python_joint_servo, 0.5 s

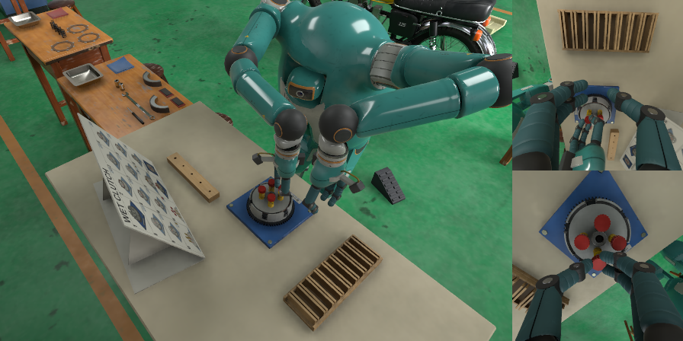R joints 108 -4 -69 52 87 -96 -154, 405 201 116, -5 -7 -100, -61 -79 8, 10, tips 0 -15 144, 12 11 146, -12 13 146. L joints 137 89 -123 110 -68 76 36, 427 347 204, -1 1 -100, 100 -1 -1, 27, tips 0 23 145, 12 -22 146, -12 -22 146. Torso joints 460. Base. Camera 882 630 848, -46 -52 -72, -76 65 1
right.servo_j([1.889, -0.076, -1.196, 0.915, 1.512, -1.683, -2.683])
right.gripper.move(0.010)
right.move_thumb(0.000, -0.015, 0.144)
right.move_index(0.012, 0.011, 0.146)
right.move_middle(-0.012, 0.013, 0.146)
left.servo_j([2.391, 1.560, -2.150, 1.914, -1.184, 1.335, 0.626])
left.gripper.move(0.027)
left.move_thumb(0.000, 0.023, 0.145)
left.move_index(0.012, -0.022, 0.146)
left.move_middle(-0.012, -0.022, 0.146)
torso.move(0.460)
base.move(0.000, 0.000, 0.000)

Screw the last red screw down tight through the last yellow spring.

right.servo_j([1.882, -0.067, -1.189, 0.927, 1.517, -1.686, -2.682])
right.gripper.move(0.000)
right.move_thumb(0.000, -0.002, 0.139)
right.move_index(0.012, 0.001, 0.142)
right.move_middle(-0.012, 0.002, 0.141)
left.servo_j([2.392, 1.561, -2.149, 1.915, -1.184, 1.336, 0.626])
left.gripper.move(0.028)
left.move_thumb(0.000, 0.024, 0.145)
left.move_middle(-0.012, -0.021, 0.146)
